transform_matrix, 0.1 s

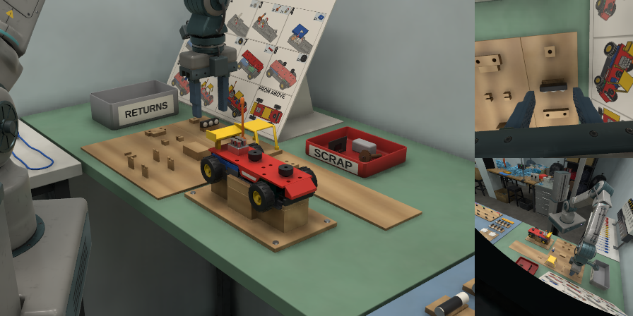R 528 -345 47, -1 0 -100, 52 -86 0, 54. Base. Camera -752 -260 476, 92 -10 -39, -11 -99 -1
matrix: 0.856 0.517 -0.007 0.528 0.517 -0.856 -0.002 -0.345 -0.007 -0.002 -1.000 0.047; gripper: 0.054
base: 0.000 0.000 0.000

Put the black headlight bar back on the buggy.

matrix: 0.854 0.520 -0.007 0.531 0.520 -0.854 0.007 -0.343 -0.002 -0.010 -1.000 0.044
